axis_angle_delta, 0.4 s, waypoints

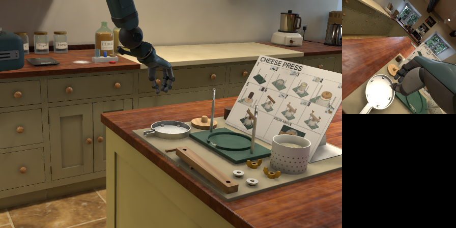R 648 -52 177, 13 0 -99, 98 -13 13, 11, tips 15 34 124, 21 59 125, 4 60 125. Base. Camera -341 -1044 530, 69 66 -30, 70 -72 4

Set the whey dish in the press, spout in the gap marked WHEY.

position: 10.6 -2.8 4.9; rotation: 0.01 1.00 -0.02 7.2; gripper: 1.4; thumb: 0.0 -0.2 0.1; index: 0.0 0.2 0.0; middle: 0.0 0.1 0.0
